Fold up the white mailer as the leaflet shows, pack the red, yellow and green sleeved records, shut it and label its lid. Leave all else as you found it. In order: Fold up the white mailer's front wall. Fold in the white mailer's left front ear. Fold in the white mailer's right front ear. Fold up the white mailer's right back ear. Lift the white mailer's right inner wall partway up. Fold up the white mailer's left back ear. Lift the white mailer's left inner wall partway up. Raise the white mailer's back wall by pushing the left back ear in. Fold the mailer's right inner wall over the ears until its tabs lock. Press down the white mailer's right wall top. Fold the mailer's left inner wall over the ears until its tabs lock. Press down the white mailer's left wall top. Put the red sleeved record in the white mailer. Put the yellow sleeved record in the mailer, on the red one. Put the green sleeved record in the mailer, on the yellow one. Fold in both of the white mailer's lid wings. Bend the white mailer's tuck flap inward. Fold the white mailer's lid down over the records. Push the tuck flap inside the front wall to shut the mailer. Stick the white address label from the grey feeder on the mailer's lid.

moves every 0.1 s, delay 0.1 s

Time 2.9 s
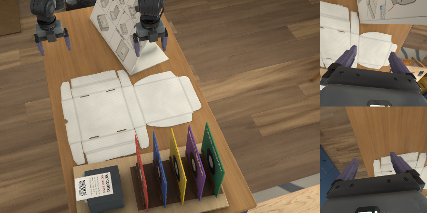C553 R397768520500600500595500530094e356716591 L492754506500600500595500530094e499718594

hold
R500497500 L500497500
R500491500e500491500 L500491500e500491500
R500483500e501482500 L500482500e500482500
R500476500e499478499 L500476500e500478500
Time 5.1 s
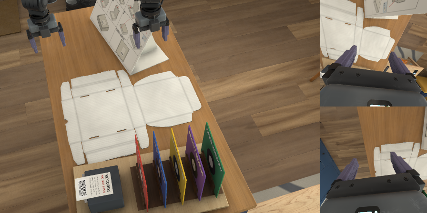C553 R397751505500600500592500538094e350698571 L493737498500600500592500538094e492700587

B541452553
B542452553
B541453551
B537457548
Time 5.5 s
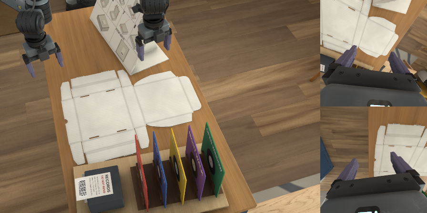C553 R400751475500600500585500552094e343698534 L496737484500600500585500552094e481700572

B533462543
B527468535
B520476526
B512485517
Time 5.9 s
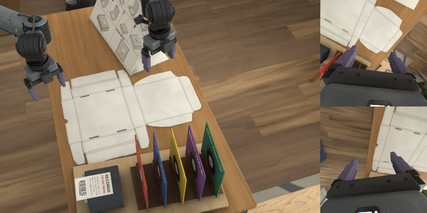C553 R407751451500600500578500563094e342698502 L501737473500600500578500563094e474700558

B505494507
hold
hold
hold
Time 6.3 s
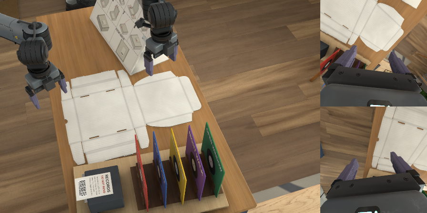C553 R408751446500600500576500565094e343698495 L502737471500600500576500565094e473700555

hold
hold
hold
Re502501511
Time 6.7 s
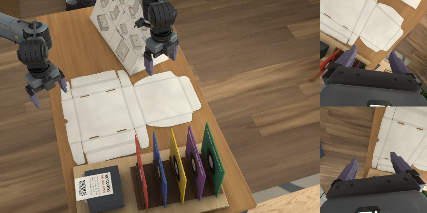C553 R408751447500600500576500565094e343698496 L502737471500600500576500565094e473700555

Re505501522
Re507501525
Re507501524
Re508500522
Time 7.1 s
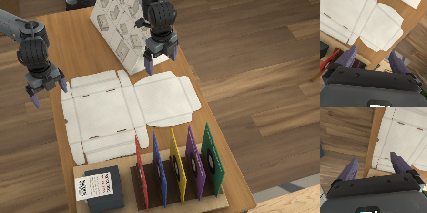C553 R409751447500600500576500565094e344699503 L502737471500600500576500565094e473700555

Re509500521
Re510500520
Re511500519
Re512499517
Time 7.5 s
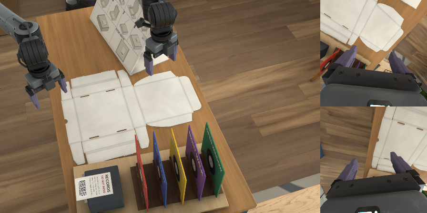C553 R408751447500600500576500565094e348699512 L502737471500600500576500565094e473700555

Re513499515
Re514500514
Re515500513
Re516500511
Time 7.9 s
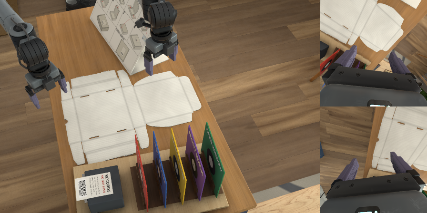C553 R408751447500600500576500565094e354699519 L502737471500600500576500565094e473700555

R498504502500501500460e513499511 L497503500500501500460
R489519509500507500460e497495513 L485516500500504500460
R480533517500513500460e483491516 L472530501500508500460
R476539521500516500500 L466536502500509500500
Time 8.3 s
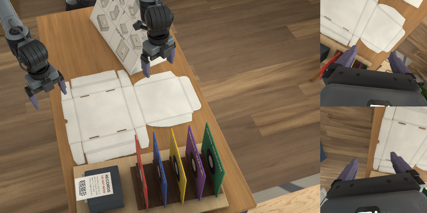C553 R406757449500600500580500560092e357698524 L498741471500600500578500562094e472701556

R478540520500516500460 L467535501500509500460
R479540519500516500460 L468534501500509500473
R477540520500516500460 L467534501499509500500
R477540521499516500460 L467534501499509501500
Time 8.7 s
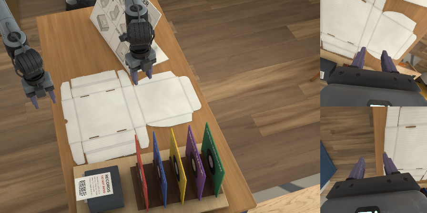C553 R395774458500600500592500538045e350693530 L483757471500600500586499550046e469702560

R480535518499514500462 L468534501500509501500
R488520510500508500500 L468534500500509500500
L468534500500509500500
L468534500500509500500
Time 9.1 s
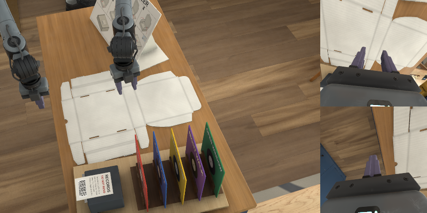C553 R388787464500600500597500522000e350691535 L469772472500600501593500538046e467702561

L470531500499508500500
R500500500 L483518501499505500500
L495505501
hold
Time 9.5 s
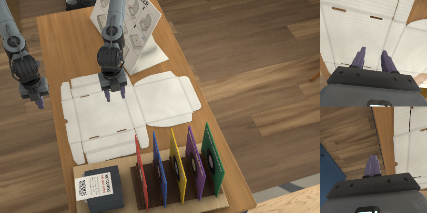C553 R388786464500600500597500523000e350691535 L459783472500600500596500529046e466702559

hold
hold
Le504500499
Le507499498
Le509499497
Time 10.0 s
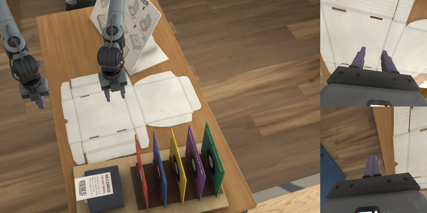C553 R388786464500600500597500523000e350691535 L459783472500600500596500529046e466702559

L500501500e509499496
L501514499e507498492
L501530500e504496486
L500532500e502496485
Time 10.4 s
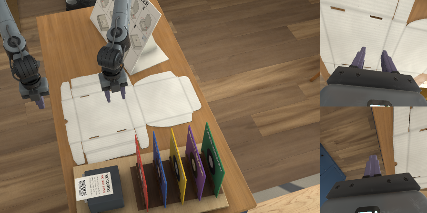C553 R389786464500600500597500523000e350691535 L459785472500600500596500529046e470701557

L500525500
L500517499
L500512500
L500506500
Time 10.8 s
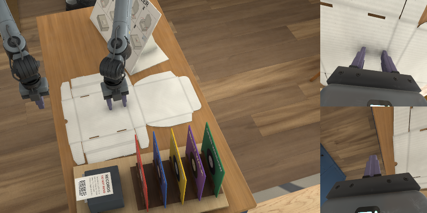C553 R389786464500600500597500523000e350691535 L459797472500600500596500529046e470699551

L500506500500500500500
L492506501500501500500
L483506502500502500500
L473506502500503501500
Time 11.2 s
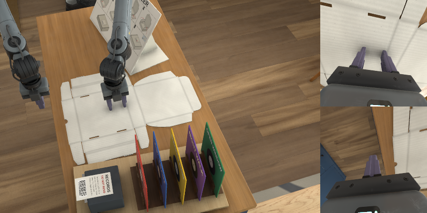C553 R389787464500600500597500523000e350691535 L459797472500600500596500529046e470699551

L471507505500503500500
L474506507500503500500
L475506507501503500500
L481506506
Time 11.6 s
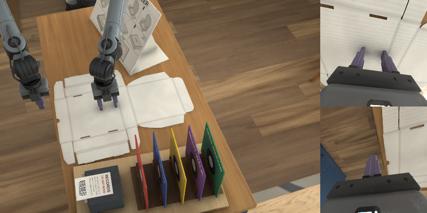C553 R389786464500600500597500523000e350691535 L449797472500600500597500525047e467699550

L490506505
L497506505500501501500
hold
R499500501
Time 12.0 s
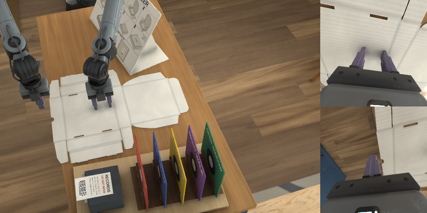C553 R389786464500600500597500523000e350691535 L445797472500600499597500523046e465699550

hold
hold
Le505499495
hold
R501506499500498500500 L498508505e505498494
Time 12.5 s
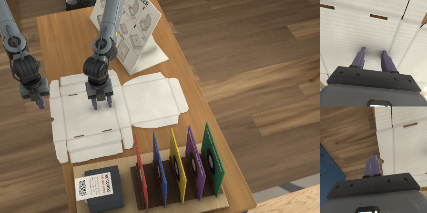C553 R389786464500600500597500523000e350691535 L445797472500600500597500523046e466699549

R502513497500495500500 L498510505e503498494
R503517496500494500500 Le500500496
R503517497500494500500
R502517498
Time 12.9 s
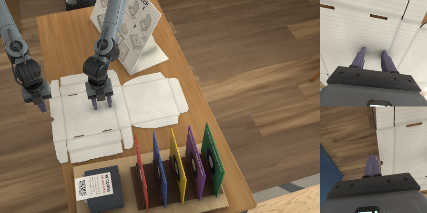C553 R390791463500600500596500528000e350693532 L445797472500600500597500523046e468698548

R500516499500499500500
R504510501
R508504503
R507501503
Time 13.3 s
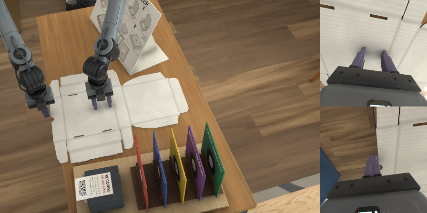C553 R392798462500600500595500531000e351695528 L445797472500600500597500523046e468698548

hold
hold
R505499502495499497500
R505497502489499495500
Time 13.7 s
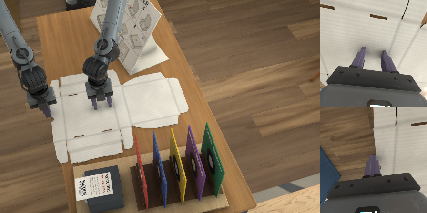C553 R392798462499600500595501531000e351695527 L445797472500600500597500523046e468698548

R506495503485500494500
R507494503484501494500
R508493504487505494500
R508491504492508496500
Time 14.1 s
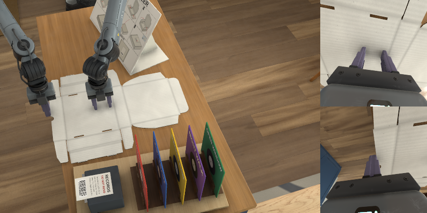C553 R393796462505597477596502528000e344690533 L445797472500600500597500523046e468698548

R509490504502505499500
R511489504512501501500
R515488504517498502500
R519486505517497502500
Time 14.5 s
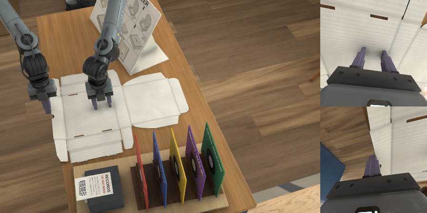C553 R394793463503598480598502522000e346690534 L445797472500600500597500522045e468698548

R523488506513497501500
R526492506508499500500
R526498506
R524503506
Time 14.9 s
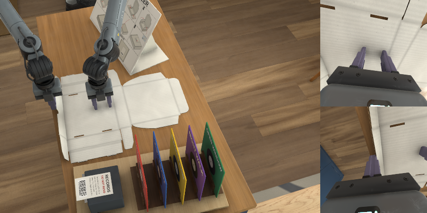C553 R401788465499600499597501525000e351694529 L445797472500600500597500522045e468698548

R519506506
R517509505
R510507504
R501502502
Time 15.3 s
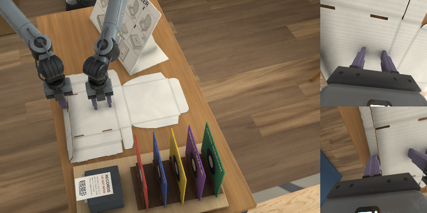C553 R409790467500600500597501525000e353696525 L445797472500600500597500522045e468698548

R485494501
R469489503
R461494512
R463501521
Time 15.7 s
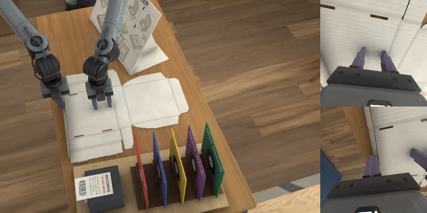C553 R404788467500600500597500525000e351694530 L445797472500600500597500522045e468698548

R473506531
R483508538
R489509542
R489509543
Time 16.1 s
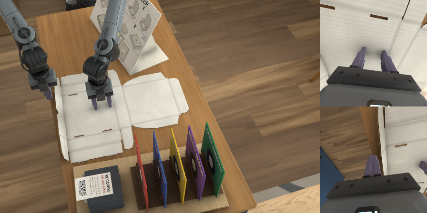C553 R392790482500600500597500525000e344684542 L445797472500600500597500522045e468698548

R489509543
R490508539
R494505525
hold
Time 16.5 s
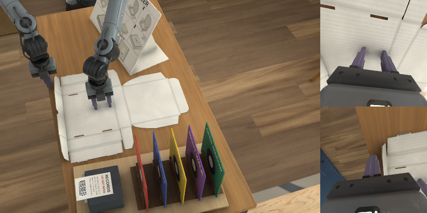C553 R388794498500600500597500525000e341679547 L445797472500600500597500522045e468698548

hold
R498500500
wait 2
R498500501
R497500501
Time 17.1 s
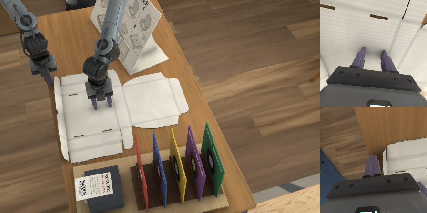C553 R388794500500600500597500525000e341679548 L445797472500600500597500522045e468698548

hold
hold
hold
R516495507
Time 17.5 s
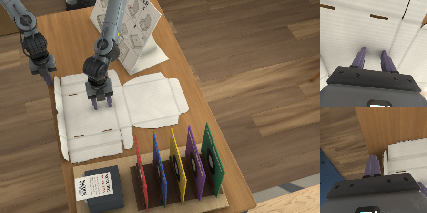C553 R387794500500600500597500525000e340678548 L445797472500600500597500522045e468698548

R533490511
R541488506
R539489496
R536491484
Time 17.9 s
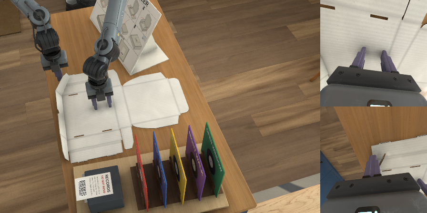C553 R401790502500600500597500525000e344681547 L445797472500600500597500522045e468698548

R532494475
R525498467
R517502462
R506505459
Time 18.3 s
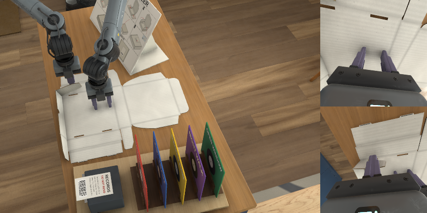C553 R414788490500600500597500525000e352690538 L445797472500600500597500522045e468698548

R496509460
R484512464
R478509470
R485488481
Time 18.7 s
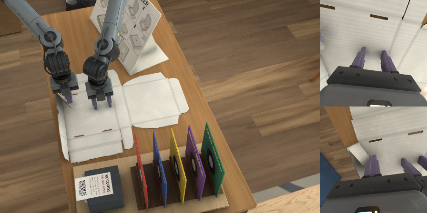C553 R411792473500600500597500525000e358695532 L445797472500600500597500522045e468698548

R496467489
R499466482
R497477469
R495490459
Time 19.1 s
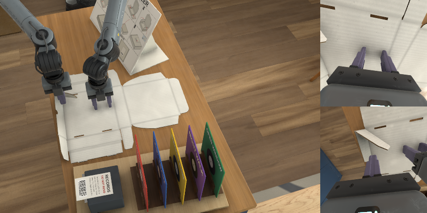C553 R409780464500600500597500525000e355695530 L445797472500600500597500522045e468698548

R494499456
R493502454
R493502453
R494504454
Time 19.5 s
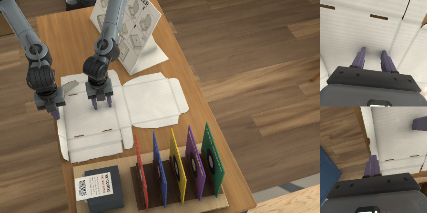C553 R407780444500600500597500525000e363699521 L445797472500600500597500522045e468698548

R496508455
R501516458
R505524461
R508528464
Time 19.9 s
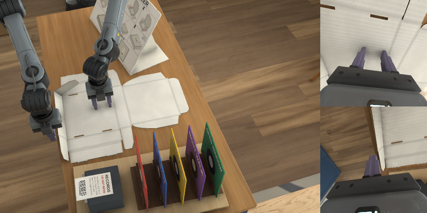C553 R407785425500600500597500525000e373703507 L445797472500600500597500522045e468698548

R511526468
R522511485
R532495503
R535489518
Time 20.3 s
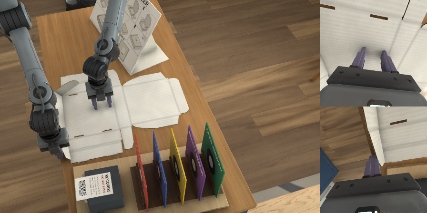C553 R415792415500600500597500525000e381703491 L445797472500600500597500522045e468698548

R532489525
R522492533
R514495539
R504499543
